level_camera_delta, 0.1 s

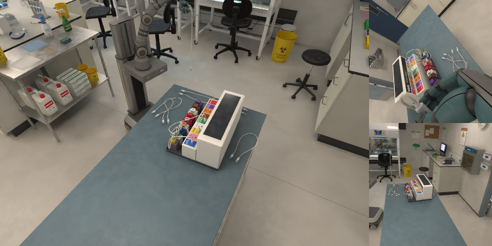R 30 571 1640, 77 11 -63, -55 61 -57, 8, tips 12 28 105, 20 49 105, 6 49 105. Base. Camera 1977, -1 72 69, 100 1 0

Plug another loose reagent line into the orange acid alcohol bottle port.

R500500499500500500492t501517494i498492497m499492496 B502455555
